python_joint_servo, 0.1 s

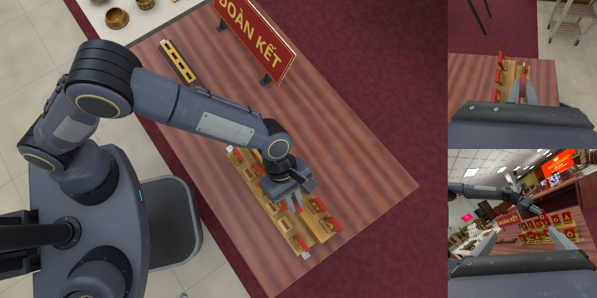R joints 64 9 11 136 70 78 44, 337 -241 300, 65 76 -7, 68 -62 -39, 110. L joints -25 51 -13 77 38 40 99, 588 -76 219, 22 -61 -76, -94 -34 0, 11. Torso joints 537. Camera 427 -73 894, 3 26 -97, 97 -23 -3
right.servo_j([1.118, 0.163, 0.191, 2.381, 1.225, 1.364, 0.770])
right.gripper.move(0.110)
left.servo_j([-0.441, 0.887, -0.225, 1.350, 0.662, 0.695, 1.731])
left.gripper.move(0.011)
torso.move(0.537)

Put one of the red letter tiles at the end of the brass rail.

left.servo_j([-0.346, 0.784, -0.202, 1.496, 0.673, 0.685, 1.607])
left.gripper.move(0.000)
